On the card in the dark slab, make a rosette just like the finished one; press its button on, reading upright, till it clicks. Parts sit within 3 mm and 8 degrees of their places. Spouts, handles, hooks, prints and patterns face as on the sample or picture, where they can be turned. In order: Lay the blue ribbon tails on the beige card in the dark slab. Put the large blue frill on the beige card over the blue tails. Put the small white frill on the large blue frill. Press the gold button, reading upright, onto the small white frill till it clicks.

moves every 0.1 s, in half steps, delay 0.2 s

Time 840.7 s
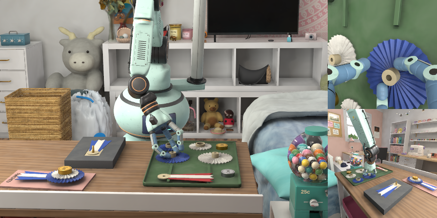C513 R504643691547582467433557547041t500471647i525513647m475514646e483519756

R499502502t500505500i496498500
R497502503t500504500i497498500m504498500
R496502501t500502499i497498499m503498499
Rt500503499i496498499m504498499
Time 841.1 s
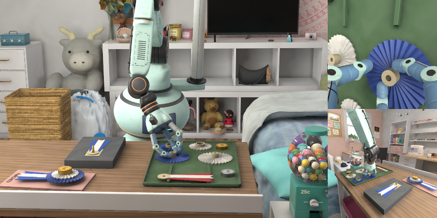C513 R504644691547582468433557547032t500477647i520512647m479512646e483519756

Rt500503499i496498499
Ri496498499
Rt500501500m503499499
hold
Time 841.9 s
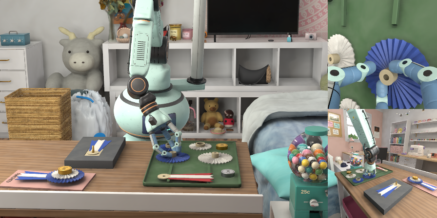C513 R504644691547582468433557547026t500480647i518510647m480510647e482519756

R496456501
R492438500500504500500
R475422498500518500500i499500499
R456418498500532500500m502500499
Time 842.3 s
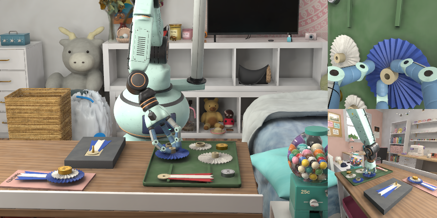C513 R503638692547582467433557547027t500479647i519511647m481511647e483515759

R431440495500542500500
R406466493500550500500
R393486490500552500500
R391496490500550500500i498499499
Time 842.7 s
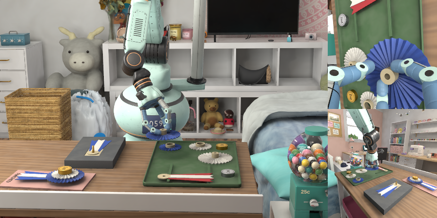C513 R493622691539582458445558560027t500479647i519511647m482511647e482504770

R398502493500548500500
R404502494500544502500
R421502494500532502500
R435504495500520502500i498499500
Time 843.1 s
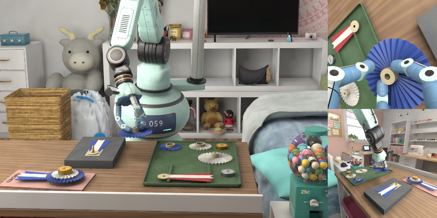C513 R469620689521581446472558577027t500479647i519511646m482511647e476502773

R456502496500510502500
R473500498500504500500
R485500499500502500500
Ri497499499
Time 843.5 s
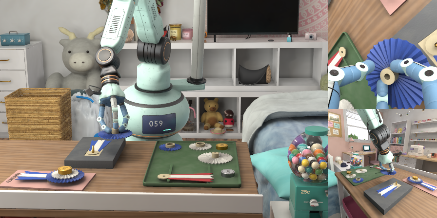C513 R454621688511582443486558580027t500479647i519511647m482511647e472504772

hold
hold
hold
R486506501
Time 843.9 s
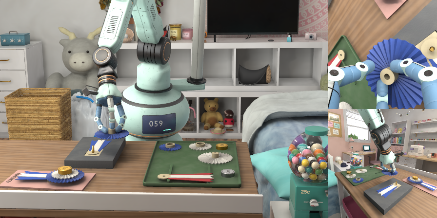C513 R453621687511582443486558581027t500479647i518510647m481511647e472504772

R470512505m502500499
R455518508
R443524509
R445528509
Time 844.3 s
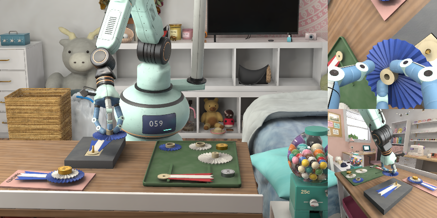C513 R448623688511582443486558581026t500479647i518510647m481511647e468506771

R456526506
R472520504
R482514504
R492508502
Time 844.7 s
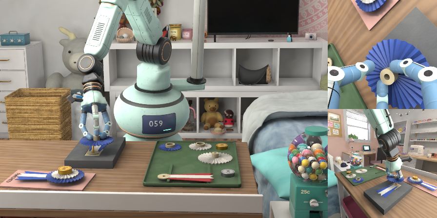C513 R438628690511582443486558581026t500479647i518510647m481511646e463509769

Ri498500499
hold
hold
Ri498500500
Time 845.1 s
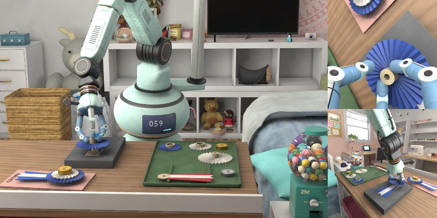C513 R436630690511582443486558581026t500479647i518510646m481511646e461511768

hold
Rm502500500
R498502500
R498506500
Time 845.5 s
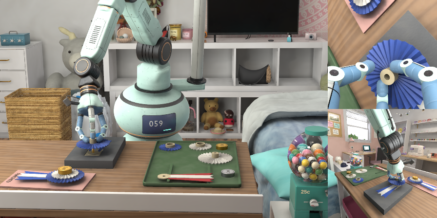C513 R436630690511582443486558581027t500479647i518511647m482511646e461511768

R500508500
R500508500i499500499
R500508500
R500508500
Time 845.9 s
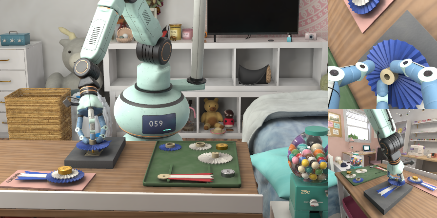C513 R436631690511582443486558581027t500479647i518511647m481511647e461511767

R500510500
R500510500
R500510500
R500512500m502499499
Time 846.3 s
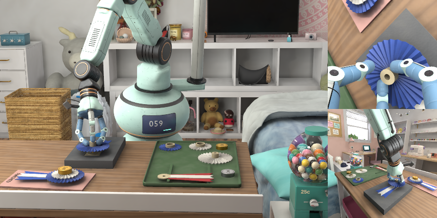C513 R436633690511582443486558581027t500479647i518511646m482511647e460513766

R500512500i498499500
R500510500
R500506500
R500504500m502500499
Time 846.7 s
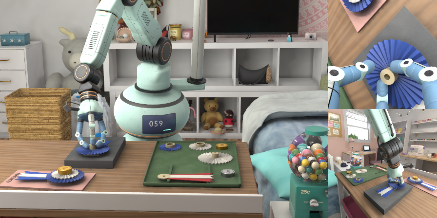C513 R436636690511582443486558581026t500479647i518511647m482510647e459514765

R500504500
hold
hold
hold
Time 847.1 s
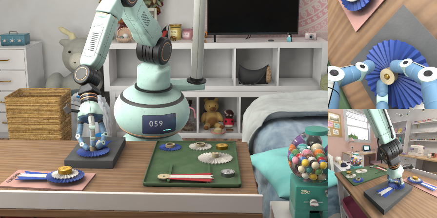C513 R436637690511582443486558581026t500479647i518511647m482510646e459515765

R501500498t500493500i506504499m494504500
R501498496i507504499m493505500
R501496496i507504499m493505500
R500496500i503502500m497502500
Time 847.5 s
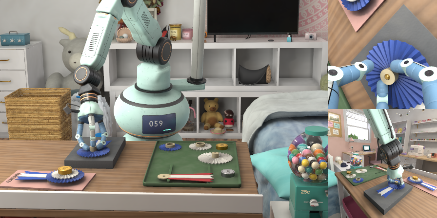C513 R436636690511582443486558581035t500474647i522513646m478513646e459515764

Ri501500501m499500500
R500498500
hold
hold
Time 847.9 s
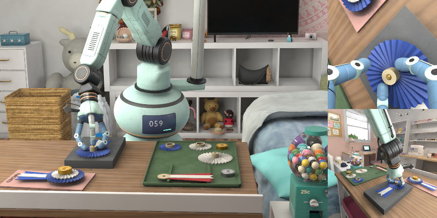C513 R436636690511582443486558581041t500472647i525515646m475515646e459514765

R507484503t500493500i505503500m495503500
R518466508
R541454517500498500500t500495500
R564450526500494500500
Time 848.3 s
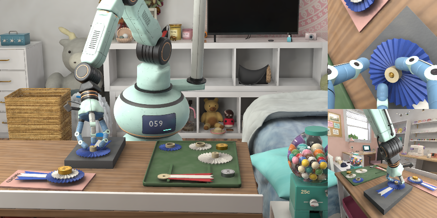C513 R437633690511582443486558581047t500468647i527515647m473516646e460513766

R586462535500484500500
R602480542502476500500
R610494542502470500500
R613504544500466500500
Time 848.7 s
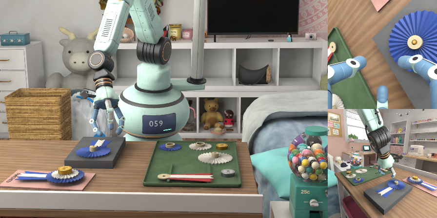C513 R453624696515582444479558579053t500465647i530517647m470517646e469504773

R613506546500464500500
R611508546502464500500
R611508546502466500500
R613508546502466500500
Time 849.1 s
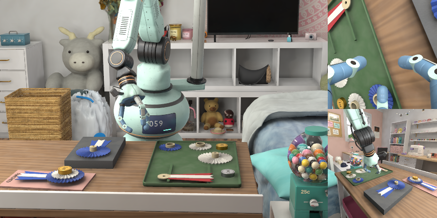C513 R481625708529582451458557570053t500465647i530517647m470517646e479499778

R611510544502466500500
R611512544500464500500
R608516543500468498500
R600520541501472498500
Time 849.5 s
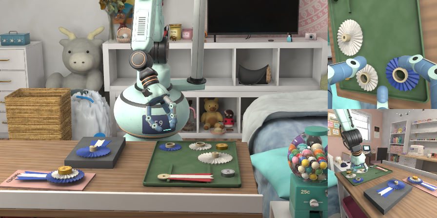C513 R506627718539583460440556557053t500465647i530517647m470517646e487497779

R586522533502480500500
R566524526500488500500
R546520520
R529512512
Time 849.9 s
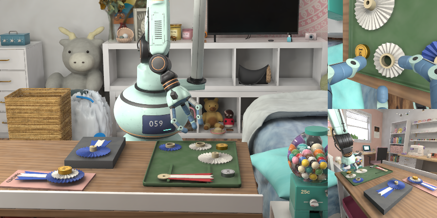C513 R523631725545583467433556549053t500465647i530517647m470517646e493499777

R513506505
hold
R500500500
hold
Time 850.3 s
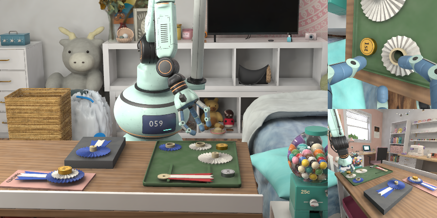C513 R529634727545583467432556548053t500465647i530517647m470517646e497500776

R500502498
R501512487
R503524477502498500500
R503534470
R503538470
R506534480
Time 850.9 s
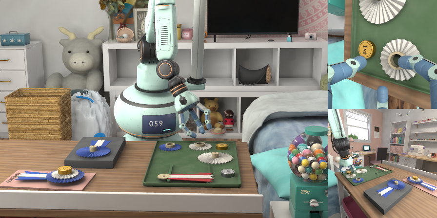C513 R529637724546583469432556548053t500465647i530517647m470517646e497505770

R506522492
R503510497
hold
Rm500501501
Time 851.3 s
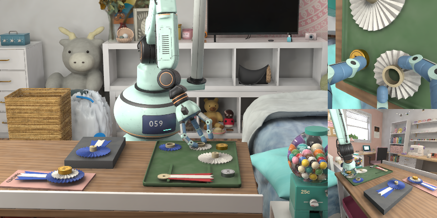C513 R530643720546583469432556547052t500465647i530516646m470517646e498509765

Ri501502501
Rt500505500i496499501m503499501
R500504502i496499500m504499500
R499504502t500505500i495499500m504498500
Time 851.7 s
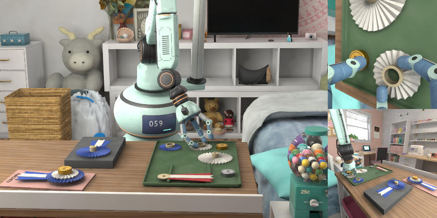C513 R530643720546583468432556547052t500466647i530516646m470516646e498509765

R497504503t500502500i498501500m502500500
R497504503t500503499i495499499m504499499
Rt500503499i496499499m504499499
hold
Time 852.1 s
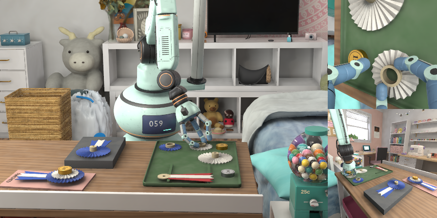C513 R530644720546583468432556547041t500471647i525513646m474513646e498509765

hold
R498488500t500501500i497500500
R496472499
R489452496
